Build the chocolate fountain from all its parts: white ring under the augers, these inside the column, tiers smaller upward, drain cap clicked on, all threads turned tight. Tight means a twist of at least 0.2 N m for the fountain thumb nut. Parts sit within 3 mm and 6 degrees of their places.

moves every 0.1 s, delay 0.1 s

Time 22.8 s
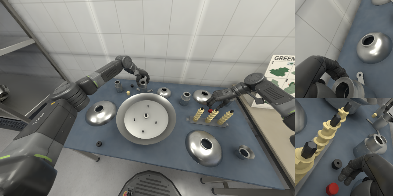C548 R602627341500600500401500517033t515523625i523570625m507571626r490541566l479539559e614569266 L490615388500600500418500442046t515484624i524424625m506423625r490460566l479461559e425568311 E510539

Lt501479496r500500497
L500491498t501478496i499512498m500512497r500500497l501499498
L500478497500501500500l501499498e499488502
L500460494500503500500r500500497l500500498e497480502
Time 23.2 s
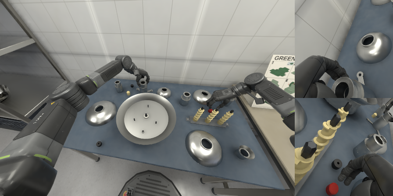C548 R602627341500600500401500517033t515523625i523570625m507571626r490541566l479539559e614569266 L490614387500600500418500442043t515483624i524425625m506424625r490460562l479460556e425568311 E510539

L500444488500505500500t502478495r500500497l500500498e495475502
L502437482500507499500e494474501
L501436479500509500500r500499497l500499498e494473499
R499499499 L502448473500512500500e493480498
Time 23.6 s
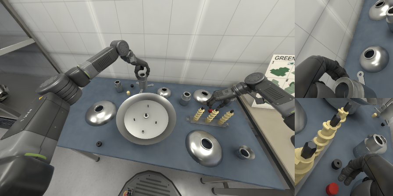C548 R602627341500600500401500517033t515523625i523570625m507571626r490541566l479539559e615569266 L490593383500600500414500449043t515483624i524425625m506424625r490460559l479460553e422559311 E510539

L503463464500516500500e490490497
L504480451499521500500t503478495r499499499l500499499e483499494
L505490440499526500500e481504493
L505496434499529500500e481507492
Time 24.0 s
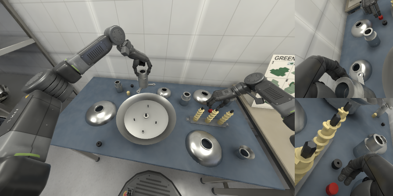C548 R602627341500600499401500517033t515523625i523570625m507571626r490541566l479539559e614569266 L492580367500600500404500471043t515483624i524425625m506424625r490459557l478459552e417554310 E510539

L505498432500530500500r500499499e484509493
L505500432499530500500e488509494
L506500432499530500500e492509496
L506503437499528500500e496508497
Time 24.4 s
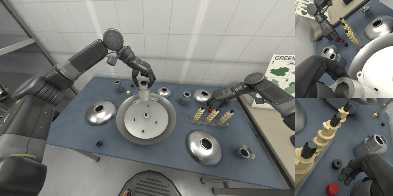C548 R602627341500600500401500517033t515523625i523570625m507571626r490541566l479539559e614569266 L494580341500600501401499512043t516483624i524425625m506424625r490458556l478459551e409557307 E510539

L504506446499524500500e498509498
L503510461499517499500e498510498
L502516477499510499500e499511499
L501515490499505500500
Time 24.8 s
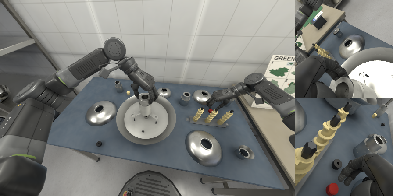C548 R602627342500600500401500517033t515523625i523570625m507571626r490541566l479539559e614569267 L495584322500600501408500540043t516483624i524425625m506424625r490458556l478459551e408560306 E510539

L500507497
hold
hold
L499498498
R497500498 L499500499500498500500
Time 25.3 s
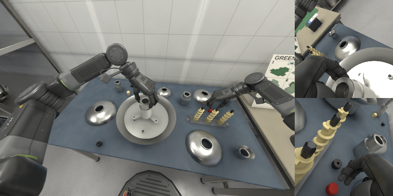C548 R602627341500600500401500517033t515523625i523570625m507571626r490541566l479539559e614569266 L496587320500600500410500543043t516483624i524425625m506424625r490458556l478459551e407562306 E510539

R496500498 L498501499500497500500
R495501497 L498501499
R496502497 L499501499
R496503497 L499502500
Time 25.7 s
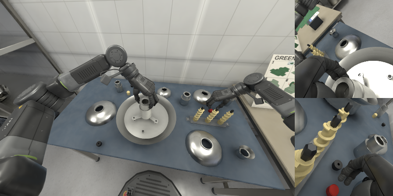C548 R601627341500600500401500517033t515523625i523570625m507571626r490541566l479539559e615569266 L495588320500600500408500540043t516483624i524425625m506424625r490458556l478459551e406562305 E510539

R497503498 L499502500
R498503499 L499502499
R499504499 L499501499
R500504499 L500501499
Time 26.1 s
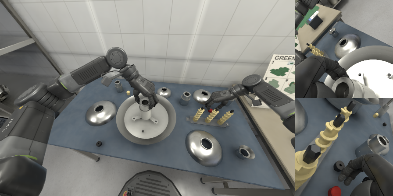C548 R600629340500600500401500517033t515523625i523570625m507571626r490541566l479539559e615570265 L495590320500600500408500540043t516483624i524425625m506424625r490458556l478459551e406563305 E510539

R500504499 L500501499
R499504499 L500502499
R499504499 L499502499
R499504499 L499501499
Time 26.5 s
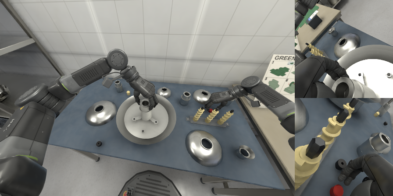C548 R601632341500600500401500517033t515523625i523570625m507571626r490541566l479539559e614571265 L495591320500600500409500540043t516483624i524425625m506424625r490458556l478459551e406564305 E510539

R499504499501500500500 L499501499
R499504499 L499502499
R500503499 L499502499
R499501499 L499501499
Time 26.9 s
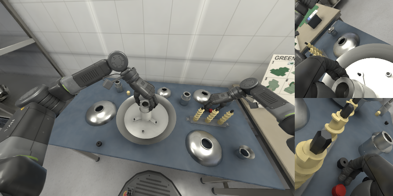C548 R600634341500600500401500517033t515523625i523570625m507571626r490541566l479539559e614573265 L495593320500600500408500540043t516483624i524425625m506424625r490458556l478459551e406565305 E510539

L499502499
hold
hold
L499498499
Lt500478495r500499500
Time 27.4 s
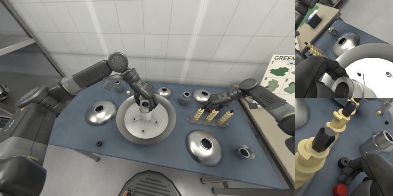C548 R600635341500600500401500517033t515523625i523570625m507571626r490541566l479539559e614573266 L495593320500600500408500540043t516482624i524425625m506424625r490458556l478459551e406565305 E510539

hold
hold
L499498499
hold
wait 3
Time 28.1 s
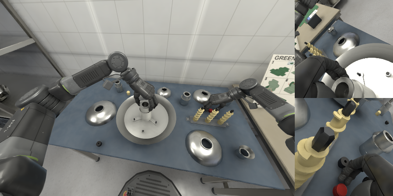C548 R600634341500600500401500517033t515523625i523570625m507571626r490541566l479539559e614573265 L495593320500600500408500540043t515482624i524425625m506424625r490457556l478459551e406565305 E510539

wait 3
Rt500504500i500498500m500497500 L499499499t501483497i499509499m500509498
Rt500506500i500495500m500494500 Lt500493499i499503499m500503499
Rt500506500 Lt500501500i500499500m500499500
Rt500506500i500495500m500494500 Lt500501500i500499500m500499500
Rt500505500i500495500m500494500 Lt500502500i500499500m500499500
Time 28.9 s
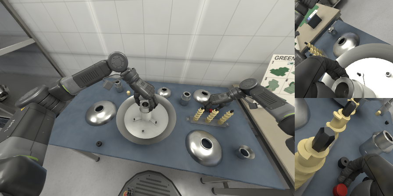C548 R600634341500600500401500517023t515528625i523566625m507566626r490541566l479539559e614573265 L495593320500600500408500540045t515483624i524424625m506423625r490457556l478459551e406565305 E510539

Rt500501500i500495500m500494500 Lt500502500i500498500m500498500
Rt500504499i500499500m499498499 Lt500505500i500495500m500495500r500500501l500500501
Rt501509497i500499499m499497498r500500499 Lt500506500i500494500m500493500r500502503
Rt501514496i499497499m499496498r500500497l500500497 Lt500504500m500496500r500501503l501502505
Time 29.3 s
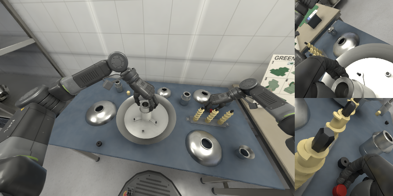C548 R600634341500600500401500517019t515528625i524563626m507562626r490541566l479539559e614573265 L495593320500600500408500540051t515486624i524421625m506420625r490457556l478459551e406565305 E510539

Rt501514496i499495498m500494497l501500497 Lr500502506l500501503
R500497499t501512497i499494498r500500497 L499498499r500501505l501503504
R499486499r500500497l501501498 L499489499r500500504l501502503
R497472498t500511497l500500498 L499477499r500500502l501501503
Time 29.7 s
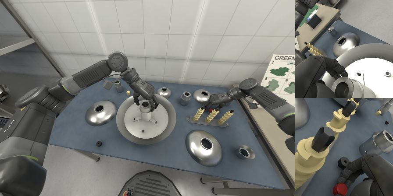C548 R600634341500600500401500517017t515532624i524564625m506563625r490540563l479539556e614573265 L495593320500600500408500540059t515490624i524416625m506416625r490459562l478460556e406565305 E510539

R487457495500502500500r500500497l500500498 L495471497i499500500r500500502
R477450490500505500500l500500498 L488472493
R467445486500507500500r500501497l500501498e519479481 L473482487r500500502l500499501
R463445484500508500500 L460494480
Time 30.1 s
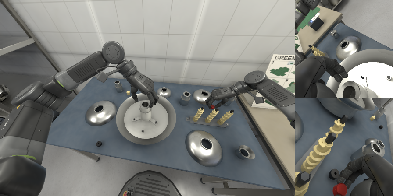C548 R596620339500600500402500520017t515531625i524563625m506563625r490540560l479540554e619568261 L493584319500600500408500540059t515490624i524416625m506416625r490459565l479462558e405561305 E510539

R458447483500508501500 L450511476
R454451482500509501500r500501498l500501498 L446523475e451506458
R448464479499511501500 L446531474499501500500e451505451
R442477477499512500500 L447533474e454501446
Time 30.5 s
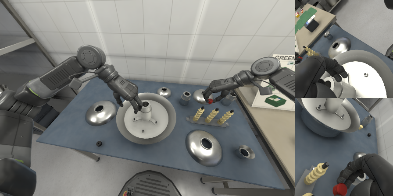C548 R580599333500600501405500531017t515531625i524563625m506563625r490541557l478541552e625560255 L475586311500600500408500540059t515490624i523416625m506416625r490459566l479461559e389562293 E510539

R438487474499513500500r499501499 L448536474500501500500
R436489474500513501500 L448537475500501500500
R436491474500514501500 L450541476
R437491474500514501500e489488518 L454543477
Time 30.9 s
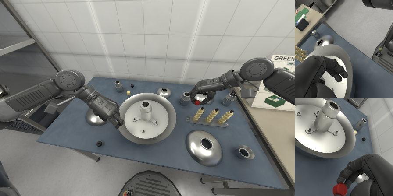C548 R556593324501600500412501547017t515531625i524563625m506563625r490542556l478542551e625557255 L455601301500600500409500541059t515490624i523416625m506416625r490459566l479461559e372561270 E510539

R436491474500514501500e484485525 L459545479
R437490475500513501500 L464542482500501501500
R437491474499513501500 L474535487
R438491474499513501500 L485526493
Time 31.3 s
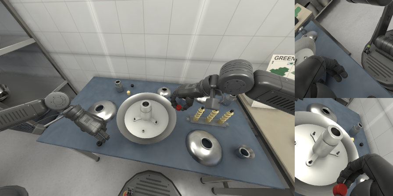C548 R531589314501600500422500562017t515531625i524563625m506563625r489542556l478542551e619551264 L438618293500600500409500542059t515490624i523416625m506416625r490459566l479461559e365554253 E510539

R438494474500514501500 L494515497
R440499475500514501500 L499506498
R447509478500512501500
R456518482500510501500e449500528
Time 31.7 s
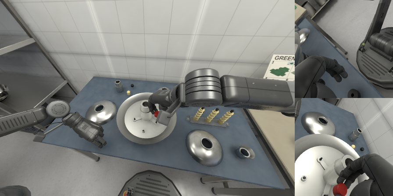C548 R506587304500600500435500576017t515531625i524563625m506563625r489542556l478542551e601546281 L433626291500600500409500542059t515490624i523416625m506416625r490459566l479461559e365553251 E510539

R471528487500507500500
R486532493 L501498500
R497532497t499512496m500495498r500501500
R500527499
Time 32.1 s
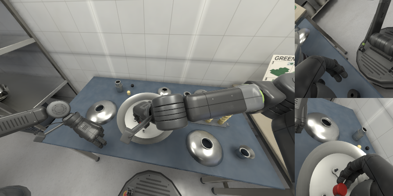C548 R493597299501600500442500582017t515531625i524563625m506563625r489542556l478542551e587549289 L434626291500600500409500542059t515490624i523416625m506416625r490459566l479461559e365553251 E510539

R501517499
hold
hold
hold
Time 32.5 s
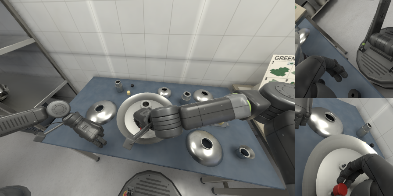C548 R493605299500600500442500582017t514532624i524563625m506563625r490543556l478542551e586555289 L434626291500600500409500542059t515490624i523416625m506416625r490459566l479461559e365553251 E510539

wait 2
L501499499
R502500499 L502499499
Rt501511497
L502499500
hold
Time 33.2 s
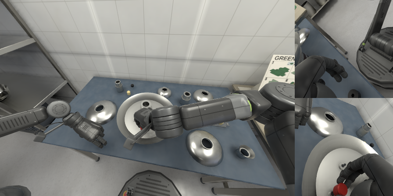C548 R493605299500600500442500582017t514532624i524563625m506563625r490543556l478542551e587555289 L434626291500600500409500542059t515490624i523416625m506416625r490459566l479461559e365554251 E510539

hold
hold
R501501499
R501503499
R501504498
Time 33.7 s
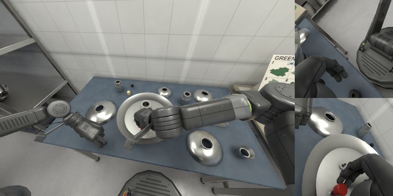C548 R493606299500600500442500582017t514532624i524563625m506563625r490543556l478542551e587555289 L434626291500600500409500542059t515490624i523416625m506416625r490459566l479461559e365554251 E510539

R501505498
R501505499
R501505499t502511497
R501504499
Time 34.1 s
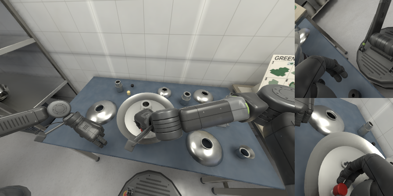C548 R493608298500600500442500582017t514532624i524563625m506563625r490543556l478542551e587557289 L434626291500600500409500542059t515490624i523416625m506416625r490459566l479461559e365554251 E510539

R501505499
R501505499
R501505499
R501504499e499500500
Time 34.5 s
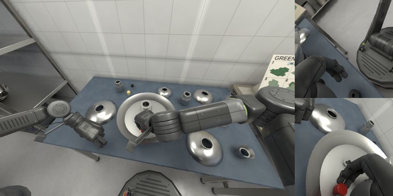C548 R493610298500600500442500582017t515532624i524564625m506563625r490543556l478542551e587558289 L434626291500600500409500542059t515490624i523416625m506416625r490459566l479461559e365554251 E510539

R501505499e499500500
R501505500
R501505499
R501503499 L501499499
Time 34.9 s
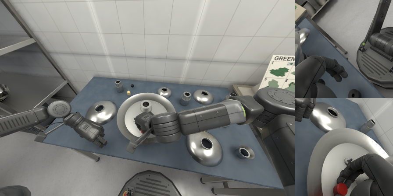C548 R493613299500600500442500582017t515532624i524564625m506563625r490543556l478542551e587559289 L434626291500600500409500542059t515490624i523416625m506416625r490459566l479461559e365554252 E510539

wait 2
Rt501509498
R501499499t500503499i500498499m500498499
R501498499t500499500i500501500m500501500
R500496499t500499500
R500492500t500498500i500502500m500502500
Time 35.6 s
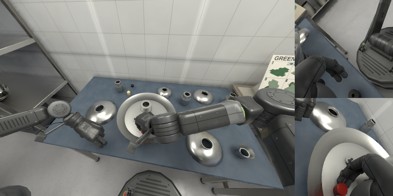C548 R493613298500600500442500582020t515530624i524565625m506565625r490543556l478542551e587560289 L434626291500600500409500542059t515490624i523416625m506416625r490459566l479461559e365554251 E510539

R499487501t500498500i500502500m500502500
R500485501t500497500i500503500m500503500
R500487500i500502500r500499502l500499501
R501492500t500498500r500500504l501498505
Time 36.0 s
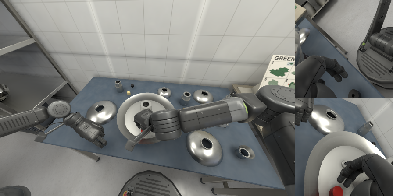C548 R493609299500600500442500582025t515528624i524567625m506567625r490543556l478542551e586557289 L434626291500600500409500542059t515490624i523416625m506416625r490459566l479461559e365554251 E510539

Rr500499504l500499504
Rr501497504l501498504
Rr500498504l501499504
Rr500499504l501499504
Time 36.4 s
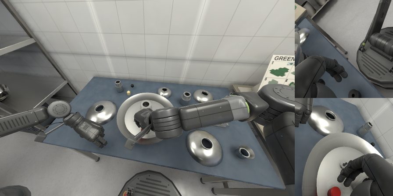C548 R493607299500600500442500582027t515526624i524568625m506568625r490541561l478539556e587556289 L434626291500600500409500542059t515490624i523416625m506416625r490459566l479461559e365554251 E510539

Rt500505500i500496500m500495500r500500504l500500503
hold
R500500499i500496500m500495500
Rt500504500i500496500m500495500
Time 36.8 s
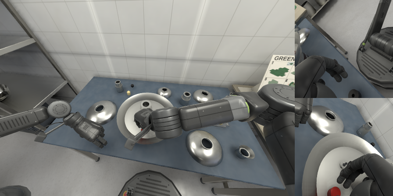C548 R493607299500600500442500582019t515530624i524564625m506564625r490540566l478539559e587556289 L434626291500600500409500542059t515490624i523416625m506416625r490459566l479461559e365554251 E510539

R501501499t500504500i500496500m500495500
Rt500504500i500496500m500495500
R501500499t500504500i500496500m500494500
R500500499t500504500i500496500m500494500
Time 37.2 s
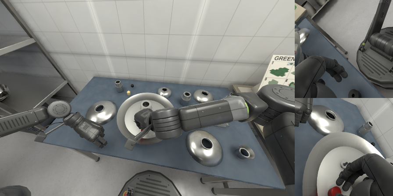C548 R493608299500600500442500582009t515535624i524560625m506558626r490540566l478539559e587557289 L434626291500600500409500542059t515490624i523416625m506416625r490459566l479461559e365554251 E510539

R500501499t500504500i500496500m500494500
R501502499t500504500i500495500m500496500
R501503499t500504500i500495500
R501503499t500504500i500495500
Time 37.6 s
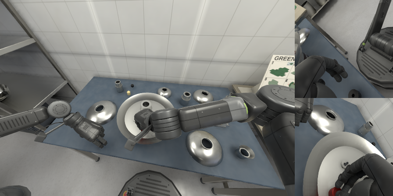C548 R493609299500600500442500582000t515539624i524555625m506551626r490540566l478539559e586557289 L434626291500600500409500542059t515490624i523416625m506416625r490459566l479461559e365554251 E510539

R501503499t500504499i499499500m500498499
R501505499499501500500t501509497i499497499m499496498r500500498l501501498
R501506499t501512496i498496498m499492497r500500497
R501507500t501508497i499497498m500494498l501500497
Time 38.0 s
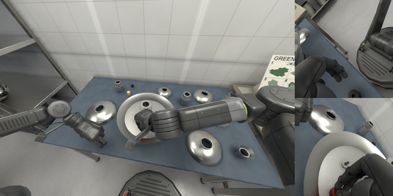C548 R493609299500600500443500582000t515541624i524552625m506550625r490540565l479539558e586558290 L434626292500600500409500542059t515490624i523416625m506416625r490459566l479461559e365554252 E510539

R502508499r500500497l500500498
R502509499i500498499m500498498r500500497l500500498
R501510499t500508497i499497499l500501498
R501512499t500509497m499497498r500501498l500501498
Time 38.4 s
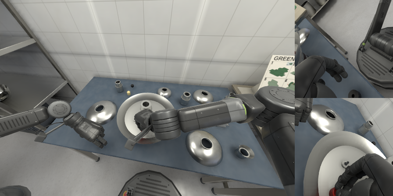C548 R493610300500600500443500582000t516543624i524552625m507549625r490540561l479539555e586558290 L434626292500600500409500542059t515490624i523416625m506416625r490459566l479461559e365554252 E510539

R501513499t501510497i499496499m499496498r500501498l500501498
R502515499m499495498r500501497l500501498
R502516500l500501498
R502518500r499501498l500501498
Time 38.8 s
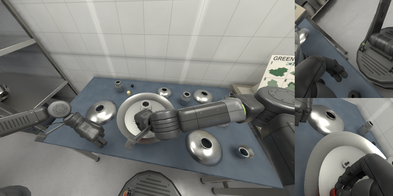C548 R492610300499600500443499582000t515543624i523551625m506550625r490541558l478541553e586559290 L434626292500600500409500542059t515490624i523416625m506416625r490459566l479461559e365554252 E510539

R501500501500500500500
hold
R501500501500500500500r500501499
hold
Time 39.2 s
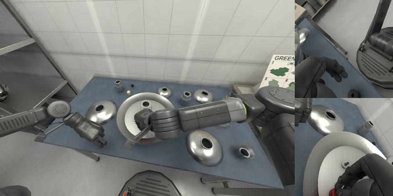C548 R492609299499600500443500582000t515543624i523551625m506549625r490542557l478542551e586558289 L434626291500600500409500542059t515490624i523416625m506416625r490459566l479461559e365554251 E510539

Rr500501499
hold
R501498498
R502490498
